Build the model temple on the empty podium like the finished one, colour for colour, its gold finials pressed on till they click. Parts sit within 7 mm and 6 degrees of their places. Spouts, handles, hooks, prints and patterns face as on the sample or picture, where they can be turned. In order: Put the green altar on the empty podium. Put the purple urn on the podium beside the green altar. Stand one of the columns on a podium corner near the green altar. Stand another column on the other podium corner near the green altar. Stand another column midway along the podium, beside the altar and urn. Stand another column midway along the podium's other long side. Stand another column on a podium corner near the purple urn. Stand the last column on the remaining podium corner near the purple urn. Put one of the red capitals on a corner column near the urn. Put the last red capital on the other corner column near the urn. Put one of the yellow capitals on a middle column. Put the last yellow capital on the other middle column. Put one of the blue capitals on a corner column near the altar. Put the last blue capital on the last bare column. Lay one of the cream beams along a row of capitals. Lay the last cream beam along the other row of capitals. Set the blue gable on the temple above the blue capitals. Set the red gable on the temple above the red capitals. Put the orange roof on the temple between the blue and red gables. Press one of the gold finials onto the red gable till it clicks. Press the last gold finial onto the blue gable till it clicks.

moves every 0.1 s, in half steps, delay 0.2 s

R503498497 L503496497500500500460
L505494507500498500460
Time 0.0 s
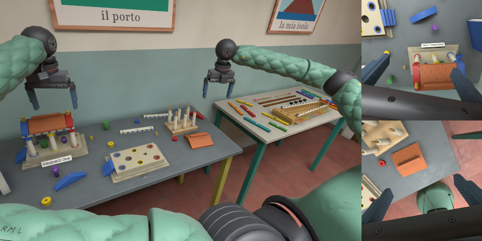C532 R553599466500600500598500522110e677563448 L401595404500600500402500478110e401572282

R503496500 L508492522500496500460
R503496500 L511504546500496500460
L518526569500496500473
L521548585500494500500e509452577
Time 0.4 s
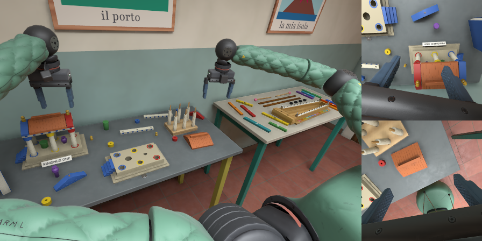C532 R553599466500600500598500522110e677563448 L402594408500600500403500477065e402570283

L521556588502494501500e512452583
L521562588502494501500
L521562585
L519564586502496501500
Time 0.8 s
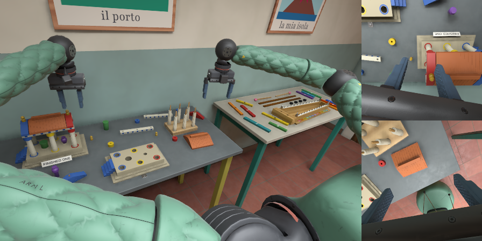C532 R553600466500600500598500522110e677563448 L406605426500600499404500473048e403560297

L521566588502494501500e522478604
L521564585503494500500e525484604
L519562583503494500500e527494605
L519566583e529506610
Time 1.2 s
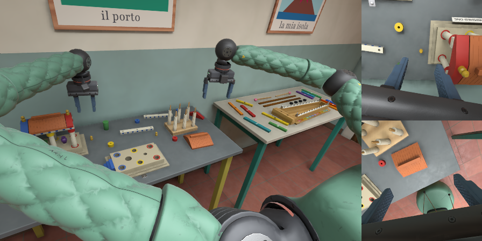C532 R553599466500600500598500522110e677563448 L409620444500600499405500469048e406556315

L521568585502496501500e533510613
L519572581502494501500e533526608
L517572574502494501500e525558599
L512566557502494501500e516574578
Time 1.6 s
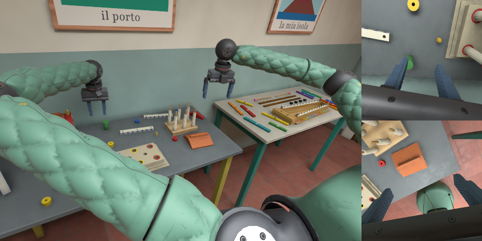C532 R553599466500600500598500522110e677562448 L413635462500600500406500466048e412555335

L509552536e512562557
L504528514503496500500
L505508504
L503496500
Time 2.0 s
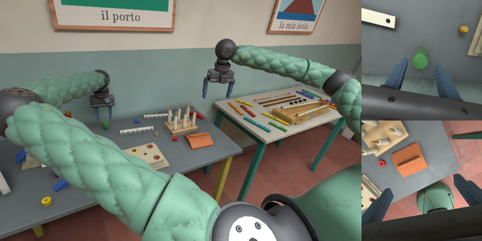C532 R552600466500600500598500522110e677562448 L415648473500600500407500463048e415565348

hold
hold
hold
L501494498
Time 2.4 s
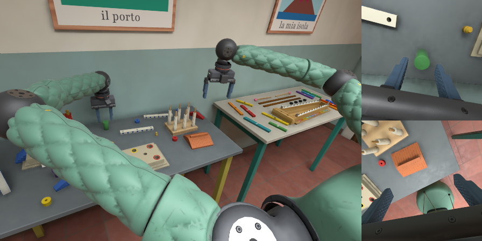C532 R553599466500600500598500522110e677562448 L415649474500600501408500462048e415567348

L503492497
hold
L503494497
hold
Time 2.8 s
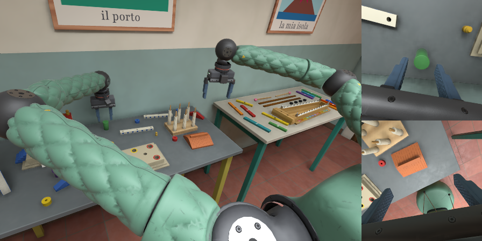C532 R553599466500600500598500522110e677563448 L415649474500600501408500462048e415567348

hold
L501510498
L501522498
L501526498
L503520500
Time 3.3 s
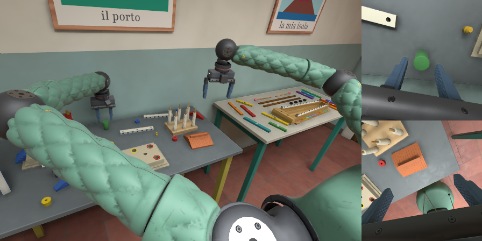C532 R553599466500600500598500522110e677563448 L415650473500600501408500462048e415567348

L503510500
hold
L503496497
hold
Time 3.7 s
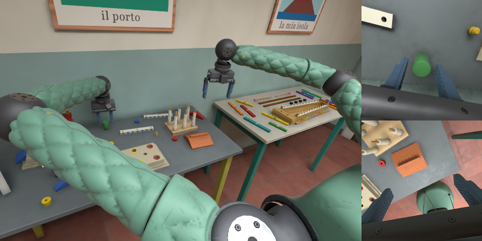C532 R553599466500600500598500522110e677563448 L415655474500600500408500462048e415569349

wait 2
L501496498499500502460
L501494498499500502460
L503494500500500500460
L503496497500500500466
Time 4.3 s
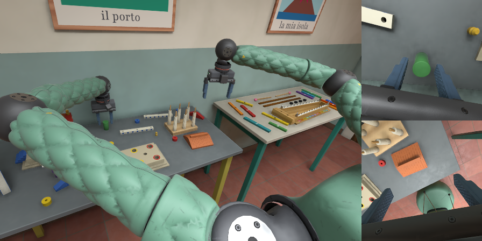C532 R553599466500600500598500522110e677563448 L415655474500600500408500462048e415569349

L503496497
L501496498500500500500
L504486495
L508470491e505494509
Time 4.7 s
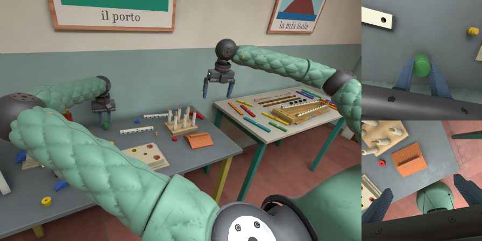C532 R553599466500600500598500522110e677563448 L415654473500600500408500462028e415569349

L520458473e498486490
L540454445e487486466
L556458420e479488444
L564464410e477496440
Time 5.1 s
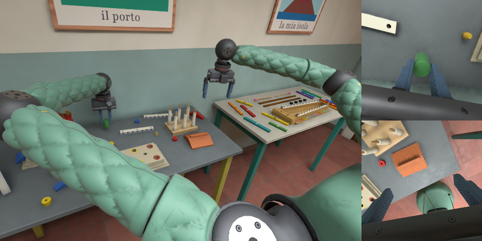C532 R553599466500600500598500522110e677562448 L418649470499600500408499462028e414567346

L566472404e479500438
L566480404e480504439
L567482407e484508445
L568482406e485510446
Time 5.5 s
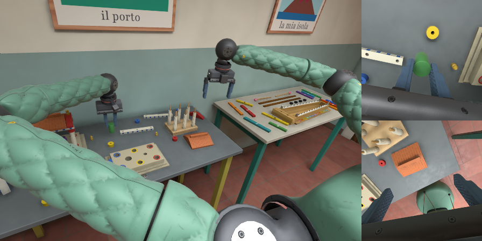C532 R553599466500600500598500522110e677562448 L431643451499600501408499462028e408564330

L569484404e486512444
L569486404e488516449
L568492406e490520453
L567496407e491518454
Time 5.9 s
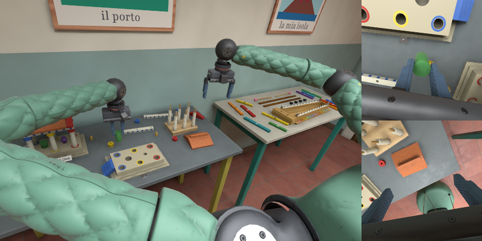C532 R553599466500600500598500522110e677562448 L445640431499600501408499462028e404566314

L556506419
L540516442
L524518468
hold
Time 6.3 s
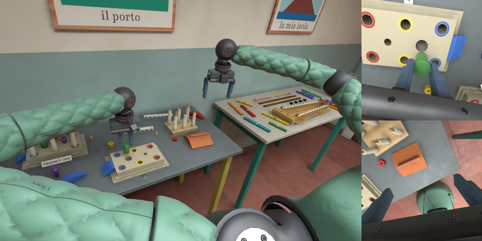C532 R553599466500600500598500522110e677563448 L457641414499600500408500462028e402571302

hold
hold
hold
L501504498
L501512498
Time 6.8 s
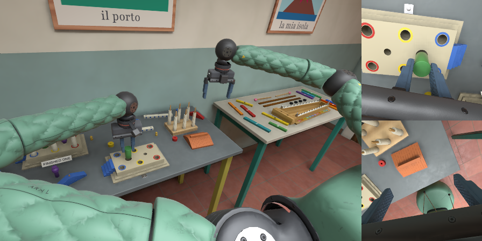C532 R553599466500600500598500522110e677563448 L459643411500600500408500462028e401573300

L501516498
L501514498
L501516498
L501520498e500518516
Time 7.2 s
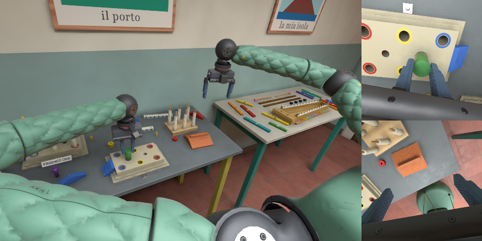C532 R553599466500600500598500522110e676563448 L459646411500600500408500462028e401573300

L503520500
L501514498
L501504498
hold
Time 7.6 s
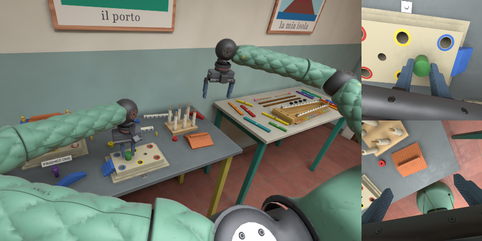C532 R553599466500600500598500522110e677563448 L459651411500600500408500462028e401576301

hold
L503498500500500500516
hold
hold
hold
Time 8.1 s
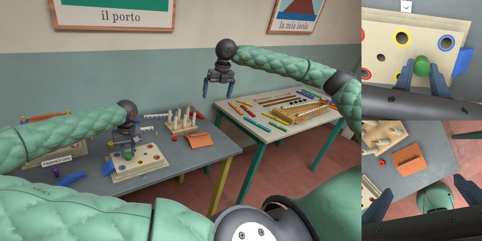C532 R553599466500600500598500522110e677563448 L459651411500600500408500462028e401576301

L501492498
L500478497
L495462496
L470454486
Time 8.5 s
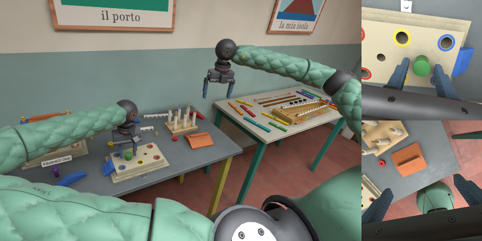C532 R553599466500600500598500522110e677563448 L459651411500600500408500462044e401576301

L441456477
L415470468
L403486463
L399494463
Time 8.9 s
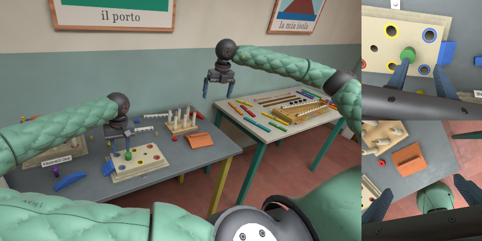C532 R553599466500600500598500522110e676563448 L450642408500600500408500462044e400578294

L397496461
L397496461
L400496464
L399494463
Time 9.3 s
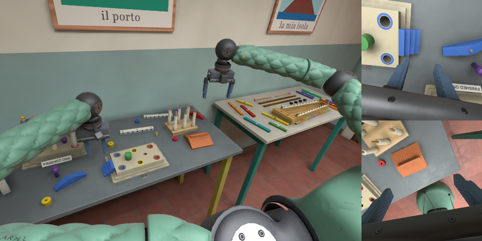C532 R553599466500600500598500522110e677563448 L428642400500600500408500462044e401585278

L399496463
L401504462
L409512466e506516477
L437522476e504512493
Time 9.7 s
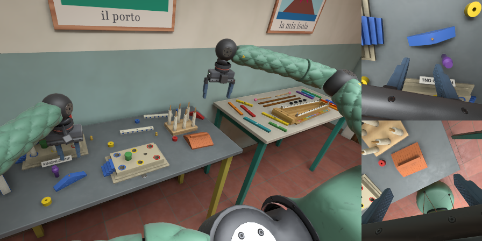C532 R553599466500600500598500522110e677563448 L406642393500600500408500462044e402591267

L465528486e502506501
L488518495e500498510
hold
hold
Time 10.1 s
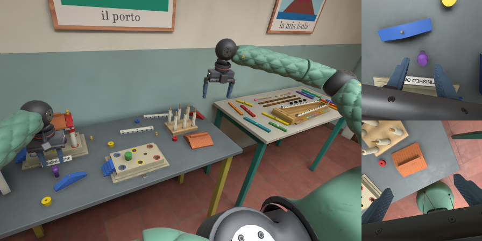C532 R553599466500600500598500522110e677563448 L394647388500600500408500462044e403594262

hold
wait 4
L504494498
hold
L503496500
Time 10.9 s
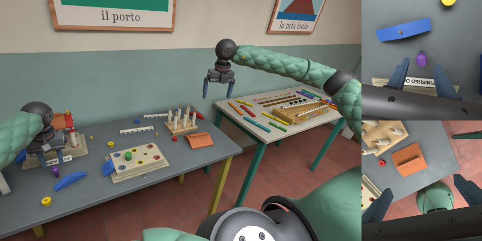C532 R553599466500600500598500522110e677563448 L394648388500600500408500462044e403594262

hold
L501502498
L501510498
L501522498
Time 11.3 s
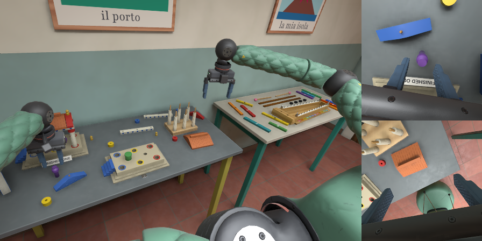C532 R553599466500600500598500522110e677563448 L394648389500600500408500462044e403594262

L503528500
L503528500
L501520498
L501510498
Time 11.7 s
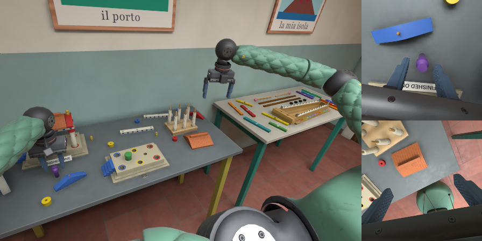C532 R553599466500600500598500522110e677563448 L394653389500600500408500462044e403594262

hold
hold
hold
L501496498500500500460
L501496498500500500460
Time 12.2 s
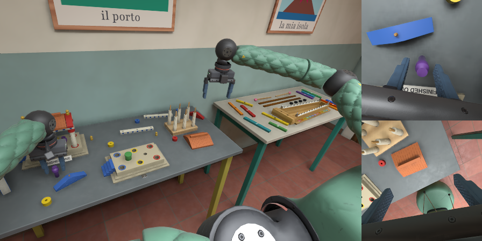C532 R553599466500600500598500522110e677563448 L394656389500600500408500462044e403594262

L504496498500500500460
hold
L501496498
hold
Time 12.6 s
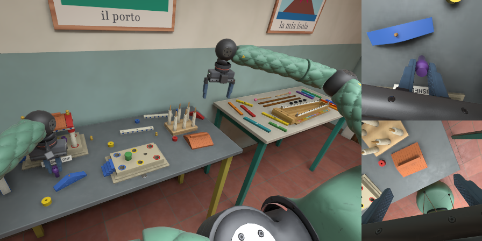C532 R553599466500600500598500522110e677563448 L394656389500600500408500462022e403594262

L503486500
L506470499
L522450505
L548436517
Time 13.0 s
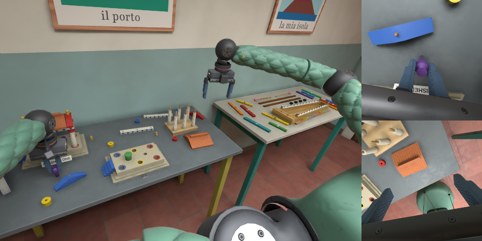C532 R553599466500600500598500522110e677563448 L394655389500600500408500462022e403594262

L574434527
L591446534
L599458538
L601466537
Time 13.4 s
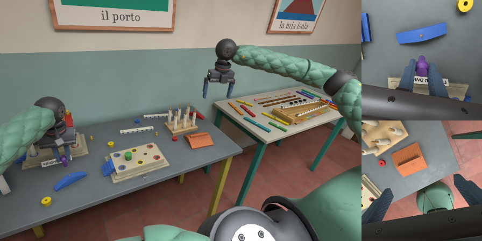C532 R553599466500600500598500522110e677563448 L405643393500600500408500462022e402592265

L604470537e495462566
L604474537e495458571
L603474539e497454578
L605476540e499452580
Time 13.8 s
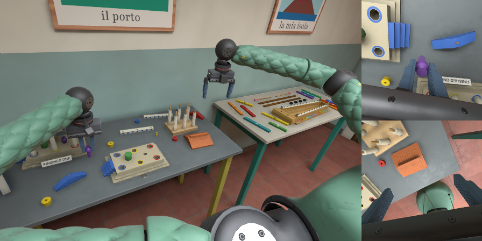C532 R553599466500600500598500522110e677563448 L426636401499600500408499462022e401586276

L605478540
L606482538
L604492537
L606498539
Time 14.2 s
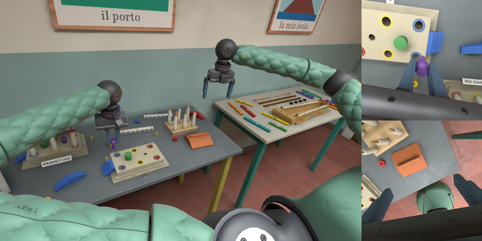C532 R553599466500600500598500522110e677563448 L448632410499600500408499462022e401576291

L600516536e516464597
L585538532e517474589
L565550522e514488571
L537550512
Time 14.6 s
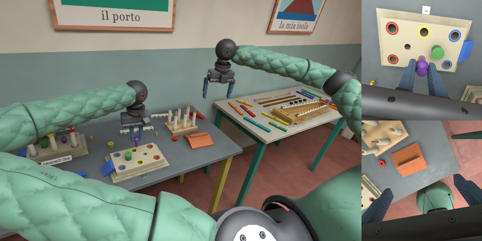C532 R553599466500600500598500522110e676563448 L469635418500600499408499462022e403569309

L513534503
L504514498
hold
hold
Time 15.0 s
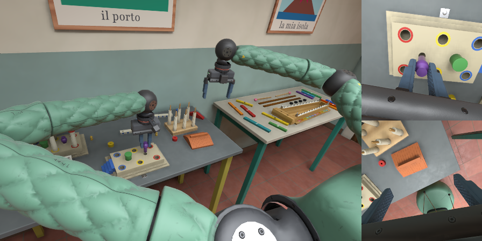C532 R553599466500600500598500522110e676563448 L476644421500600500408500462022e404568319

hold
L500504500
L498512499
L498514499
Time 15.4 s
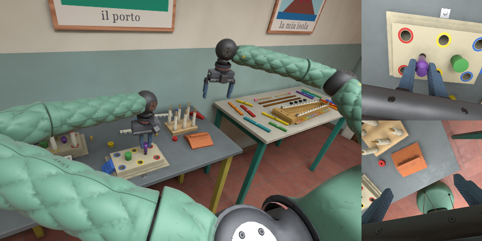C532 R553599466500600500598500522110e677563448 L476645421500600500408500462022e404568319

L501512498
L504516498
L504526498
L503534497
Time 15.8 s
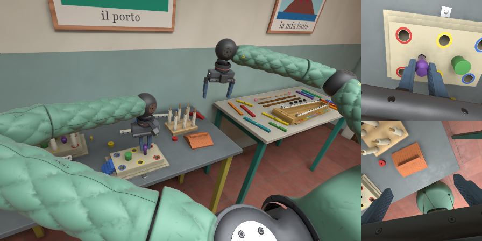C532 R553599466500600500598500522110e676563448 L476647421500600500408500462022e404569319

L501540498
hold
hold
hold
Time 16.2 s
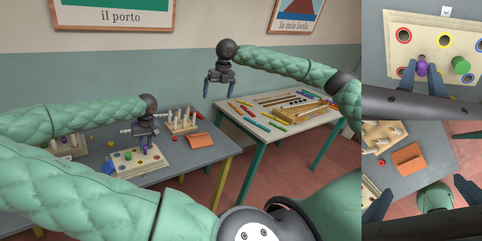C532 R553599466500600500598500522110e676563448 L476647421499600501408499462022e404569319

hold
L503524497
L503508497e502496507
L503492497
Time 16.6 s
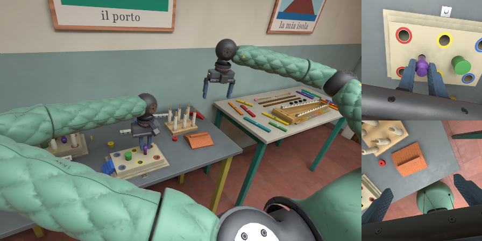C532 R553599466500600500598500522110e676563448 L476647421499600500408499462022e404570320

L503478497
L504476498
hold
L504494495
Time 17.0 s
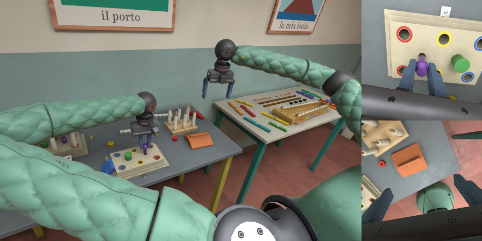C532 R552600467500600500598500522110e676563448 L475645421500600500408500462022e404569319

hold
hold
hold
hold
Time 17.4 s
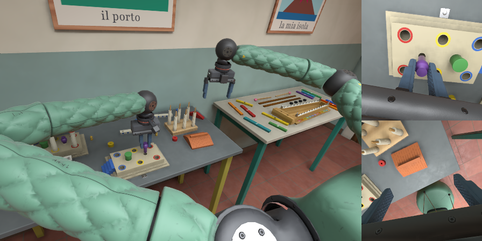C532 R553599466500600500598500522110e676563448 L476644421500600500408500462022e404568319

L501498498
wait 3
L501500498
L503504500
L503508500
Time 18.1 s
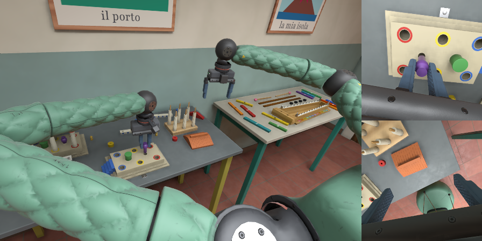C532 R553599466500600500598500522110e676563448 L476645421500600500408500462022e404568319

L501508498
L501508498
L503508497
L504508498
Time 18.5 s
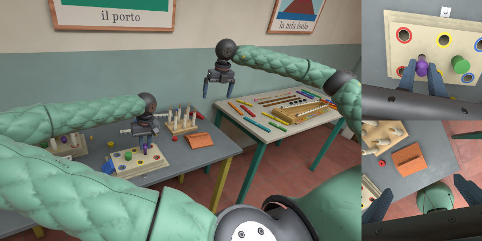C532 R553599466500600500598500522110e676563448 L475647421500600500408500462022e404569319

L503514497
L501498498500500500500
hold
hold
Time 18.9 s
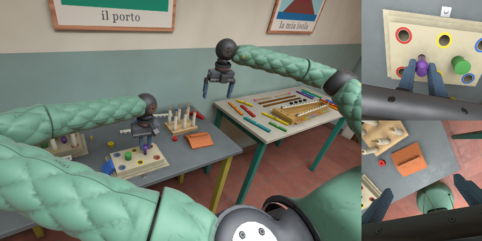C532 R553599466500600500598500522110e676563448 L476647421499600501408500462022e404569319

hold
hold
hold
L504496498
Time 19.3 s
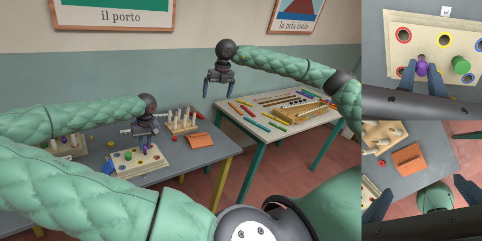C532 R553599466500600500598500522110e676563448 L475647421500600500408500462022e404569319

L504488498498500499500
L504480498
L503482497498500499500
hold
hold
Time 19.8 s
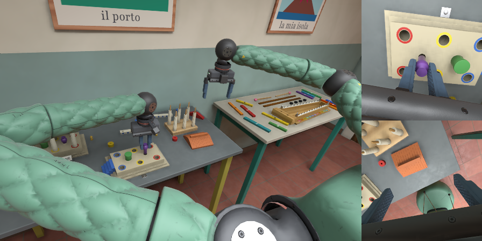C532 R553599466500600500598500522110e676563448 L476646421500600500408500462022e404569319

hold
L503500500
L503504500
L500506500
L500508500
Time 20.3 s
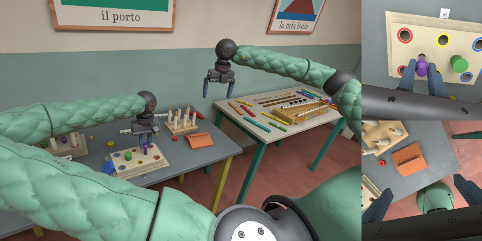C532 R553599466500600500598500522110e676563448 L476645421501600499408500462022e404569319

L501510498
L501510498
L501510498
L501514498
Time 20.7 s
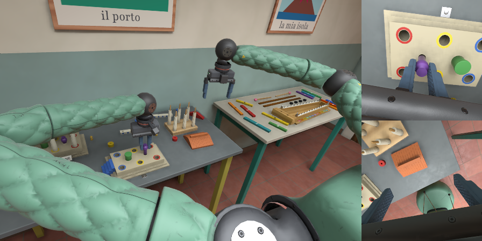C532 R553599466500600500598500522110e676563448 L476647421500600499408500462022e404570319

L501498498
hold
hold
hold
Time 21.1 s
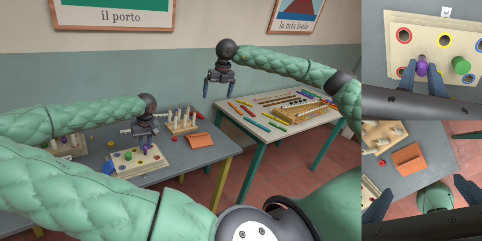C532 R553599466500600500598500522110e676563448 L476647421500600500408500462022e404570319

hold
hold
hold
L503498497
